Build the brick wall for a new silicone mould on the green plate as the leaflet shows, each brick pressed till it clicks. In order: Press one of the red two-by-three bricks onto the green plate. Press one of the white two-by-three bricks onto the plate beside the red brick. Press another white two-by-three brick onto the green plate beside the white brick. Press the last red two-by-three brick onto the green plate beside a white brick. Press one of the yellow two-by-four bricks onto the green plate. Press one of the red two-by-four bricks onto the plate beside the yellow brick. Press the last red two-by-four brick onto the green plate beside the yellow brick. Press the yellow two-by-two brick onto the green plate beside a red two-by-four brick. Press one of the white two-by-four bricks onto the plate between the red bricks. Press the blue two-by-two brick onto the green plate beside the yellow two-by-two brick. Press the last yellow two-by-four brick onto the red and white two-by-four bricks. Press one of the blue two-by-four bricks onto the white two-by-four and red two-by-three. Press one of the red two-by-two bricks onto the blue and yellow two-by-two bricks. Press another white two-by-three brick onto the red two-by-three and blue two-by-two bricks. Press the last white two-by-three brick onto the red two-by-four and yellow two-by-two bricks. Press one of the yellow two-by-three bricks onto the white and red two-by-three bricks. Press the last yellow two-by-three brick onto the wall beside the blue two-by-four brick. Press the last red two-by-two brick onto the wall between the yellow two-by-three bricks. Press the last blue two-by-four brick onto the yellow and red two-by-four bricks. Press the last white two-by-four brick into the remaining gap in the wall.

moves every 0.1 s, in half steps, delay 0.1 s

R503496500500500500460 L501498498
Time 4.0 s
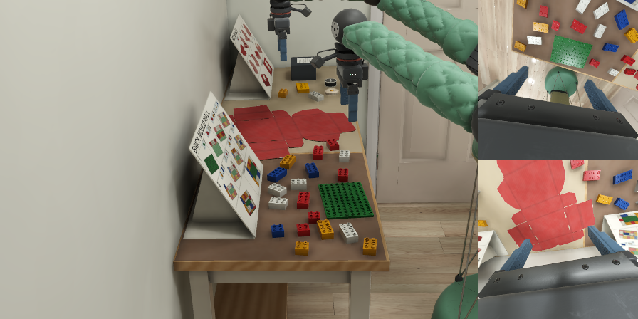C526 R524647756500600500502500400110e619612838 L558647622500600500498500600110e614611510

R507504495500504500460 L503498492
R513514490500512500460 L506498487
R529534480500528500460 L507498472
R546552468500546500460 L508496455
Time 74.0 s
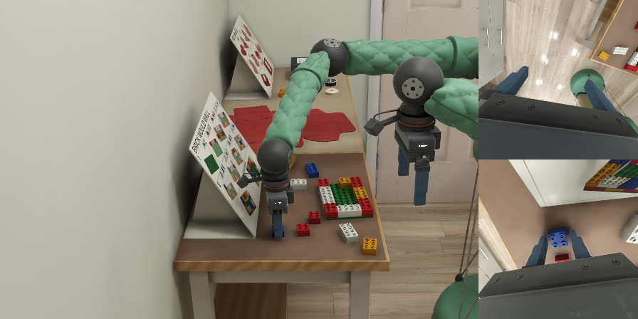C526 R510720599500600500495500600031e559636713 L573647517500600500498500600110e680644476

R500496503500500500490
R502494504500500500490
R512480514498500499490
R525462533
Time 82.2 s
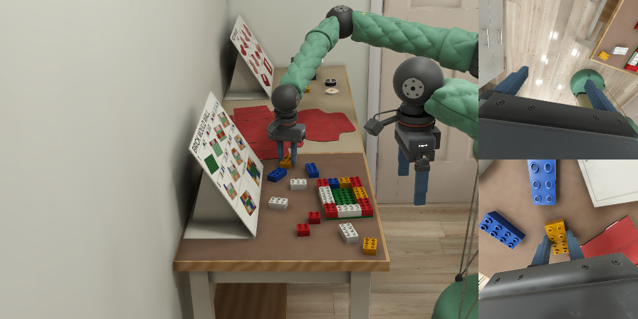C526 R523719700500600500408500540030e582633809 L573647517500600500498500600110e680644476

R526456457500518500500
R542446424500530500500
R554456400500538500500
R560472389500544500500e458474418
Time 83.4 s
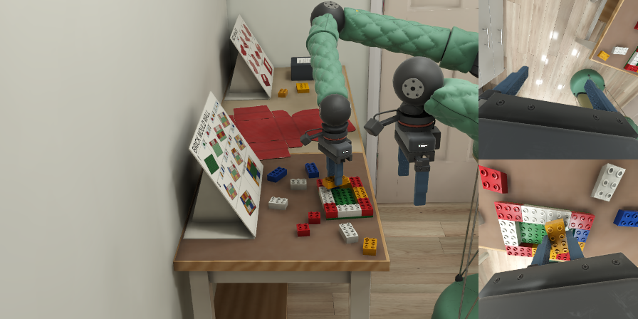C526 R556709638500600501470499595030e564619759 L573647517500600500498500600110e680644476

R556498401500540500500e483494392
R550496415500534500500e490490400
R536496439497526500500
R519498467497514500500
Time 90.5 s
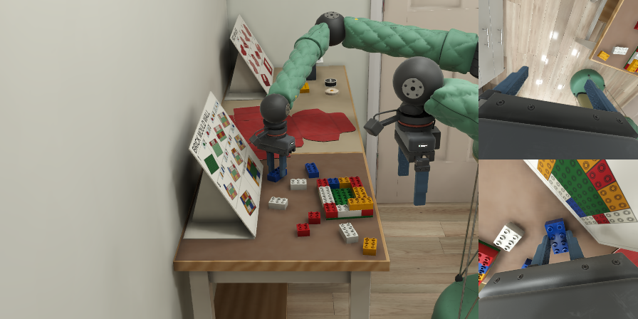C526 R514718679500600500421500561030e571633789 L573647517500600500498500600110e680644476

R541444435500526500500
R560438405500538500500e478462429
R569450387500546500500e473464412
R569472387500548500500e472478406
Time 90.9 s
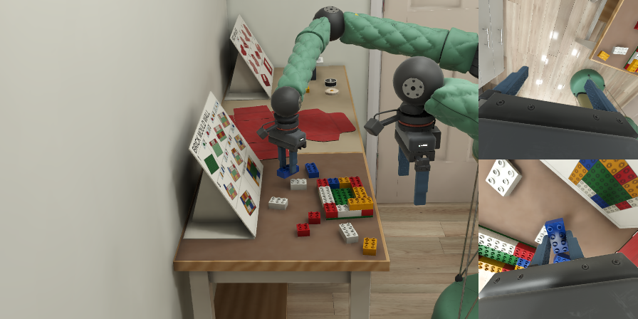C526 R525707660500600500439500579030e568625777 L573647516500600500498500600110e680644476

R571488388498548499500e473486402
R572494384498550499500
R572496384498550499500
R568498388500546500500
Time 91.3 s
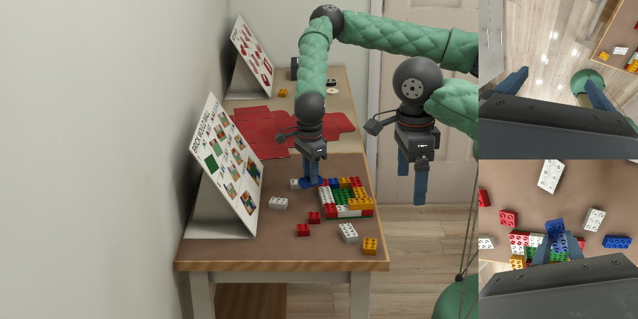C526 R540706636501600500471500596030e563621757 L572647517500600500499500600110e680644476

R563498402500540500500
R551496420500534500500
R533496452497522500500
R519496476497512500500
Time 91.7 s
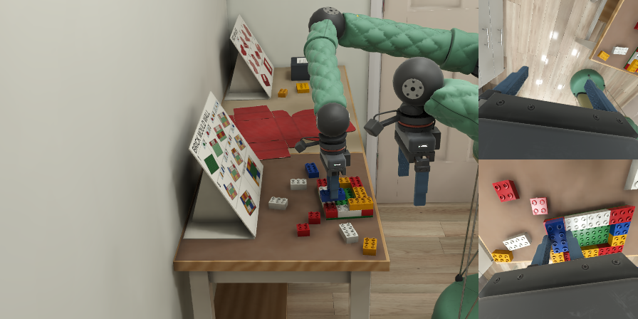C526 R550706618500600500495500600030e561619741 L573647517500600500499500600110e680644476

R508498493
hold
hold
hold
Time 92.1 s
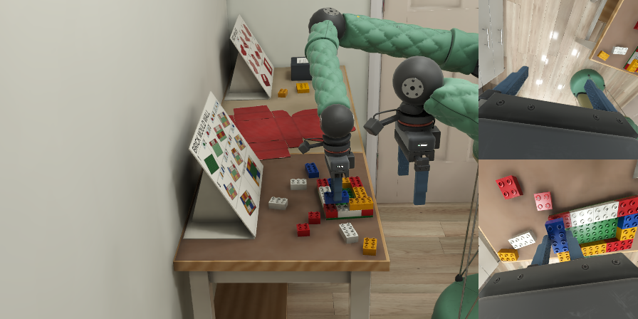C526 R551706617501600500497500600030e561619740 L573647517500600500499500600110e680644476

R502506501
R503516502
R504520501
R506518502
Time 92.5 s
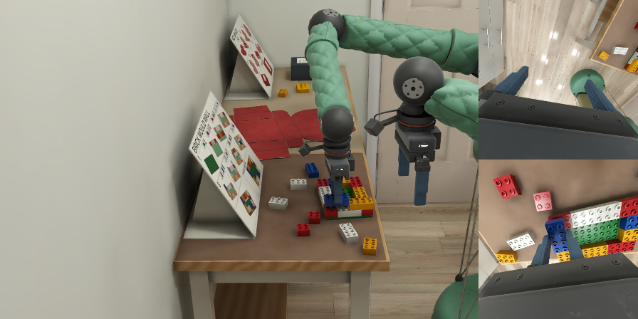C526 R551709617501600500497500600030e561621740 L573647517500600500498500600110e680644476

R504514501
R503512502
R502520501
R502530501
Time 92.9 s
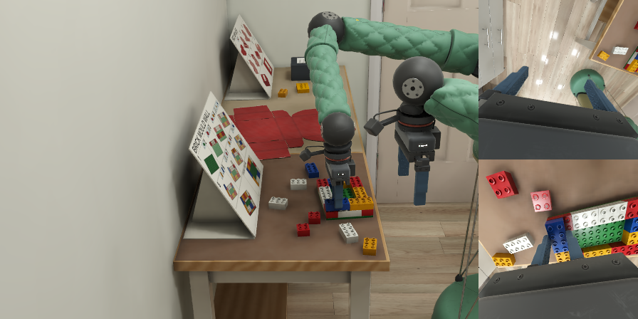C526 R551712617500600499496501600030e561622739 L573647517500600500498500600110e680644476

R502532501e495520481
Re496518486
R500516503
R502504504
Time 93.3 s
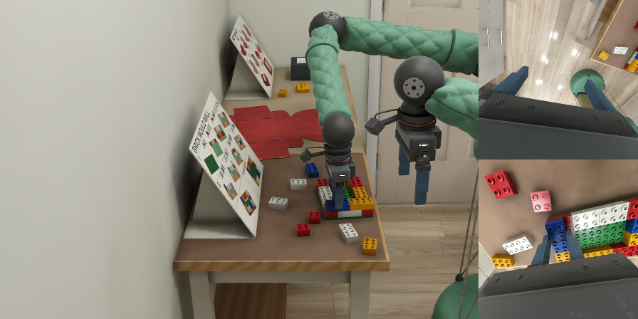C526 R551713617500600499496501600030e560622739 L573647517500600500499500600110e680644476

R502500504
hold
R503500502
hold
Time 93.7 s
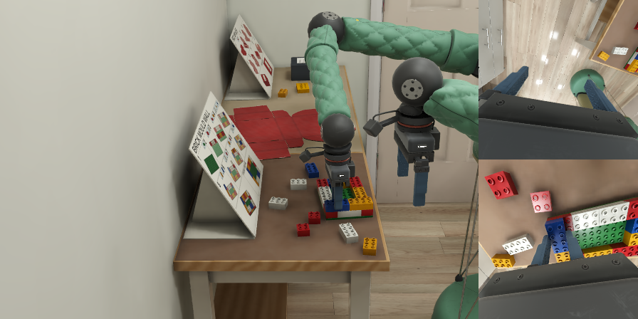C526 R551713617500600499496501600030e561622739 L573647517500600500498500600110e680644476

R503500502501500498513
hold
hold
hold
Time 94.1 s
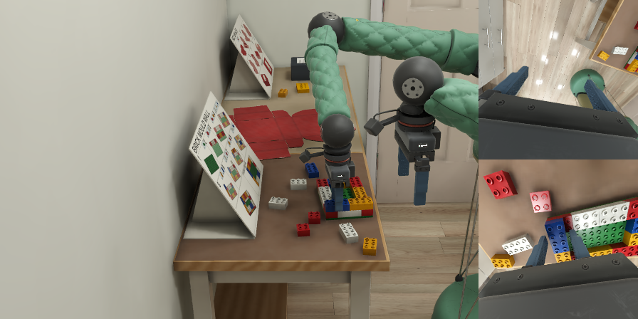C526 R551713617501600500496500600043e561622739 L573647517500600500498500600110e680644476

R502492501
R493470499499502502500
R480448497499504502500
R461452492500508500500
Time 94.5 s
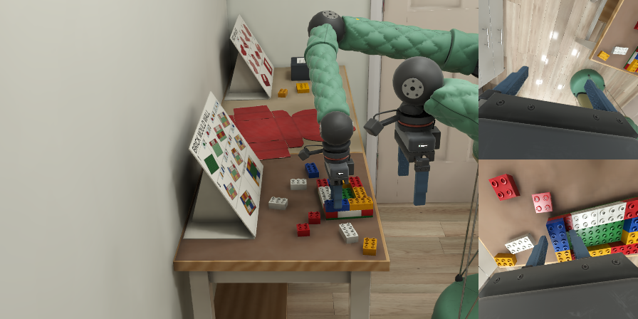C526 R549708617500600500498500600043e561620739 L573647517500600500498500600110e680644476

R447474486500512500500
R443506485502514501500
R450530489502512501500
R467550494
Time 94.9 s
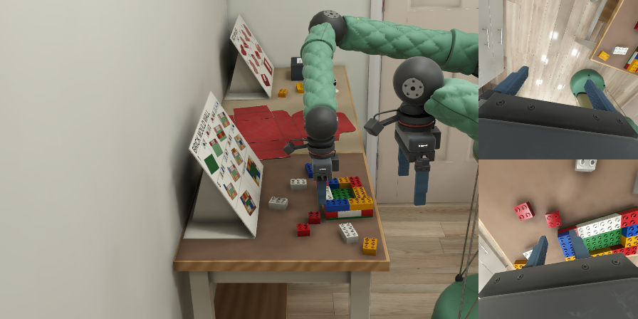C526 R538708614501600501507499600043e560622735 L573647517500600500498500600110e680644476

R482556496499504502500
R496548499
R502536501
R502516501
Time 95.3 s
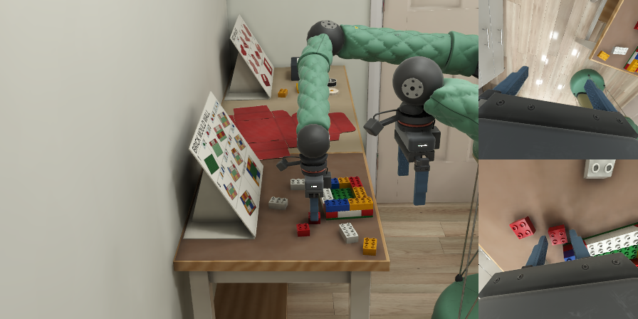C526 R535719613500600500509500600043e559628733 L573647517500600500499500600110e680644476

hold
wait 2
R503496502500500500460
R503496502500500500460
R502496501500500500460
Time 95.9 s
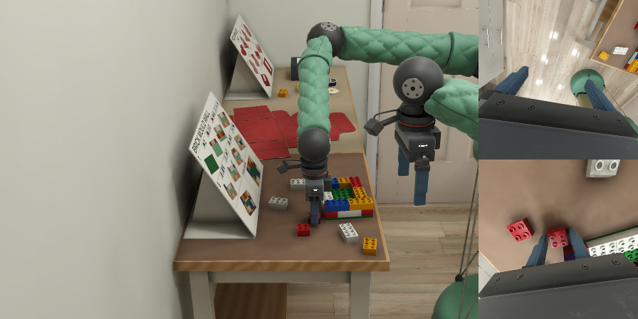C526 R535719613500600500508500600040e559629733 L573647517500600500498500600110e680644476

R502496501500500500460
hold
hold
R502482504
R503456505e504482495
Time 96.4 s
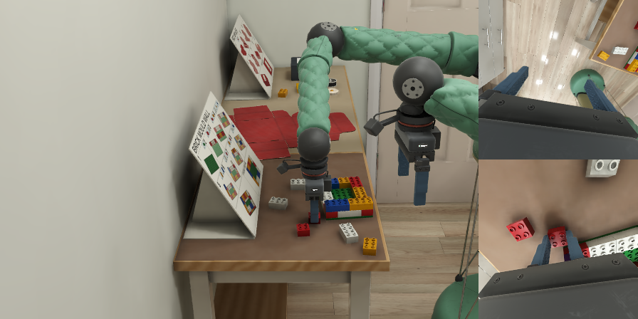C526 R536719613500600500508500600030e559628733 L573647517500600500498500600110e680644476

R511426524500498500500e508464519
R529398554500496500500e513448551
R544400586500494500500e518448583
R555424608500492500500e522462601
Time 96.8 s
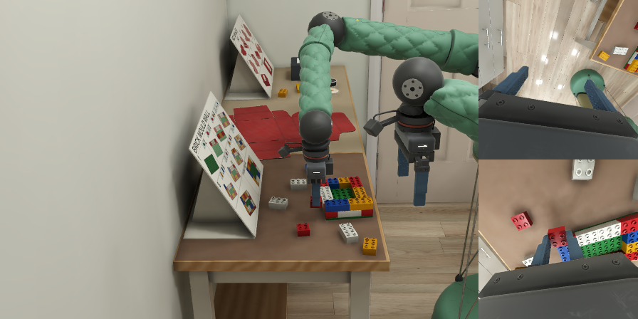C526 R539703620500600500507500600030e563616745 L573647517500600500499500600110e680643476

R561456620498490499500e526476612
R561480623500490497500
R559512613501492498500
R550542598503494500500
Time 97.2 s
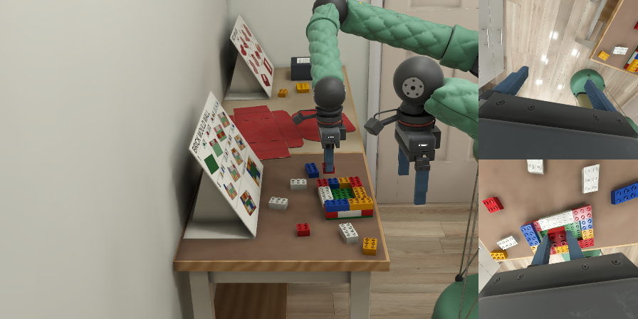C526 R551695644500600499500501600030e569612770 L573647517500600500498500600110e680644476

R538562574501494498500
R522562540
R512548520
R505522507
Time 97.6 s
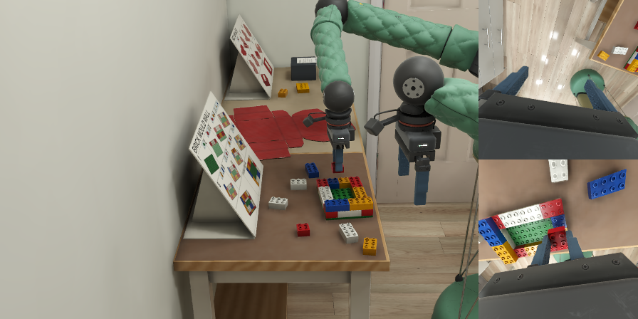C526 R558707657500600500497500600030e570618779 L573647517500600500498500600110e680644476

R503502502
hold
hold
R503506502
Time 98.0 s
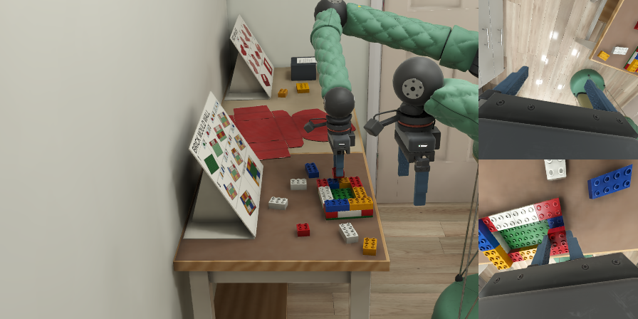C526 R558709657500600500497500600030e570619779 L573647517500600500499500600110e680644476

R503516502
R504518501e493510487
R502514501
R502514501
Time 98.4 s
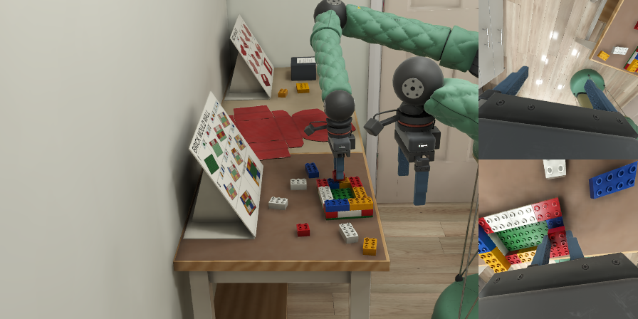C526 R558712658500600500497500600030e569619778 L573647517500600500499500600110e680644476

R502520501
R502522501
hold
R502516501
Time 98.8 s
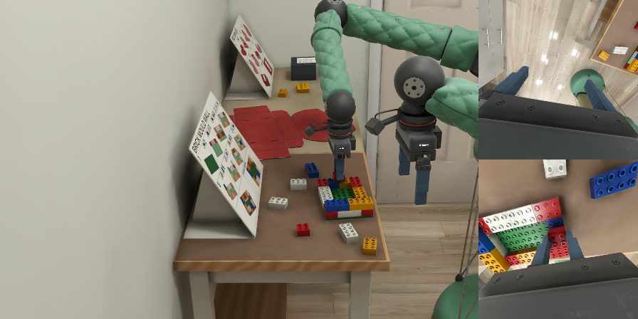C526 R558712657500600500497500600030e569620778 L573647517500600500499500600110e680644476

R502510501
hold
hold
hold
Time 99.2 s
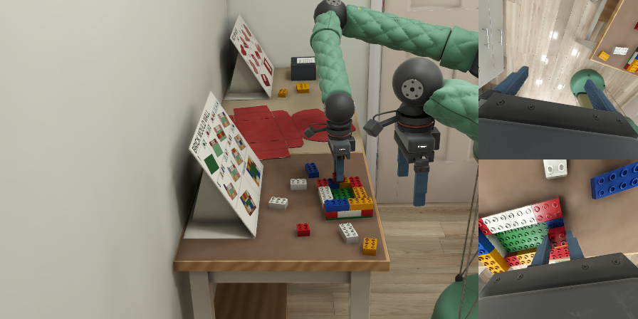C526 R558713657500600500497500600030e569620778 L572647517500600500498500600110e680644476

hold
R503502502500500500513
hold
hold
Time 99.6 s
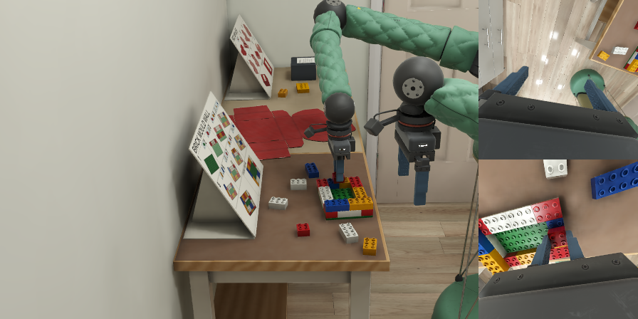C526 R558713657500600500497500600040e569620778 L573647517500600500498500600110e680644476

R502496501
R502490501
R499468502
R486448504
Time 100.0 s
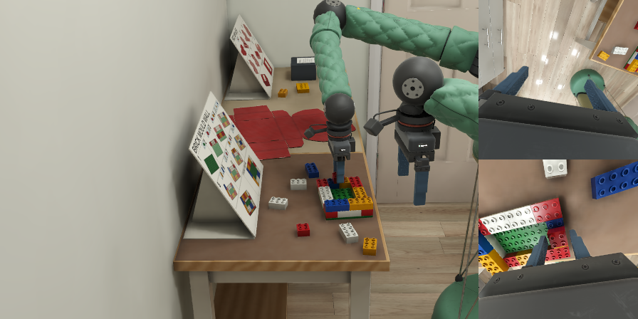C526 R558713658500600500497500600043e569619778 L573647517500600500498500600110e680644476

R446454511499506502500
R405474517500510500500e498500499
R384504520500512500500
R385526519500512500500
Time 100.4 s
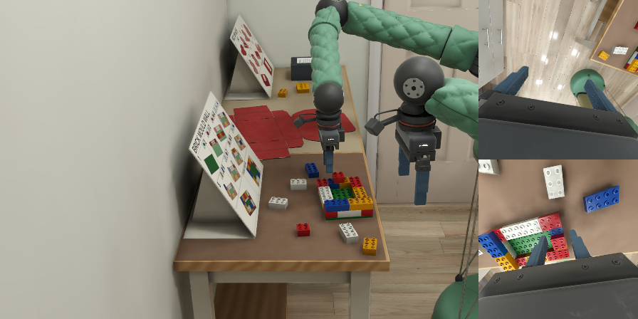C526 R544705660500600500501500600043e570618779 L573647517500600500498500600110e680644476

R418550517500510500500
R457558509
R483550505
R496534502
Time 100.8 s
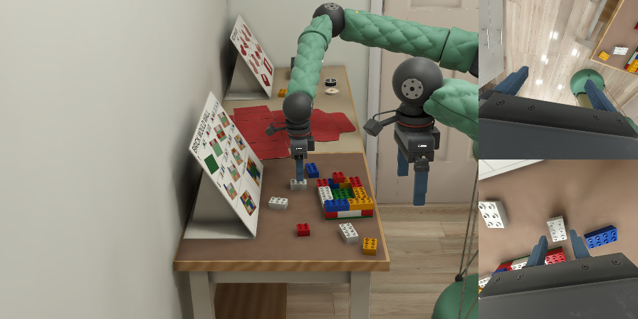C526 R529716662501600500507500600043e568626778 L572647517500600500498500600110e680644476

R503516502
R504506501
hold
hold
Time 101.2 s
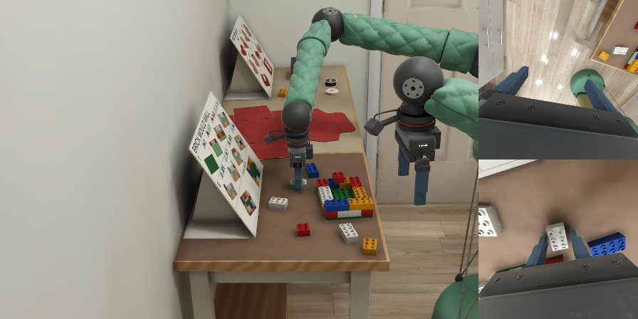C526 R529719662501600500507500600043e567628777 L573647517500600500498500600110e680644476

R502498501499500502460
R502498501499500502460
R502498504500500500460
hold
R502498501
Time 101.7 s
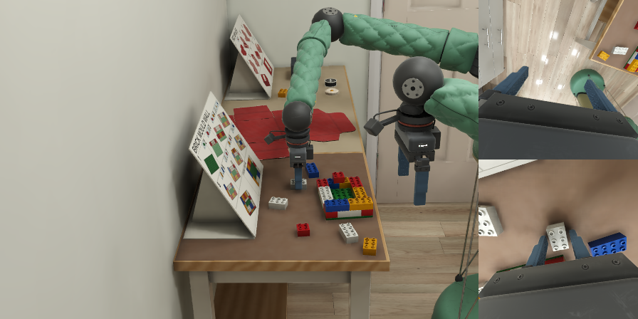C526 R529719662500600500507500600043e567628778 L573647517500600500498500600110e680644476

R502496501500500500460
R502496501
hold
R503492500
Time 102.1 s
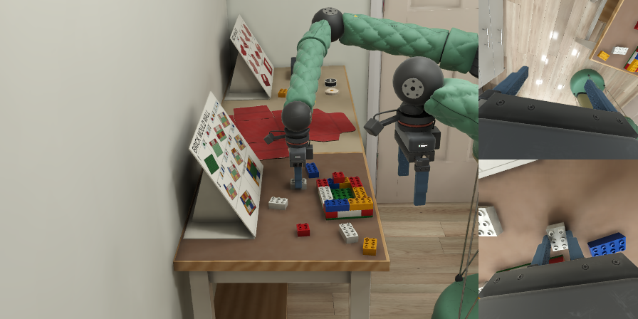C526 R529719662500600500507500600030e567628778 L573647517500600500498500600110e680644476

R508468499
R522442497500498500500e503472492
R561434487500490500500e507462495
R594438478500484500500e506464492
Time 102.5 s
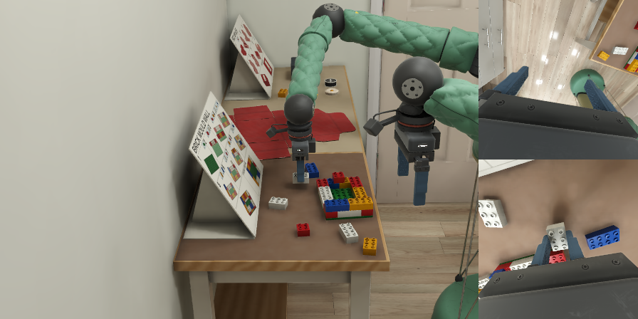C526 R534710661500600500504500600030e569621778 L573647517500600500498500600110e680644476

R586466479500486500500
R556488488500492500500
R527498496500496497500
hold
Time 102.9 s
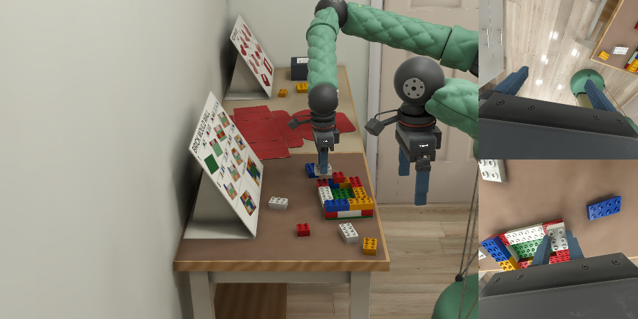C526 R547706657500600500497500600030e570618778 L573647517500600500499500600110e680644476

hold
hold
hold
hold
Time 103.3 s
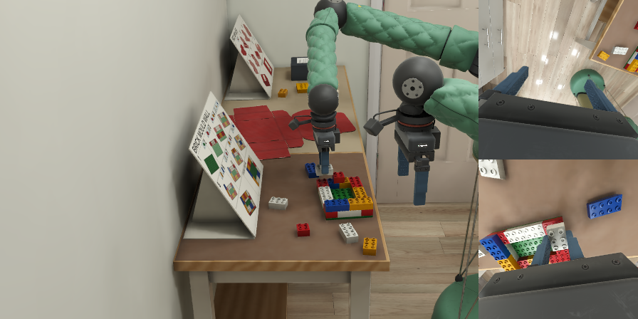C526 R547706657501600500497500600030e570618778 L573647517500600500498500600110e680644476

R503510500
R503522500
R504524501
R506520502499500502500
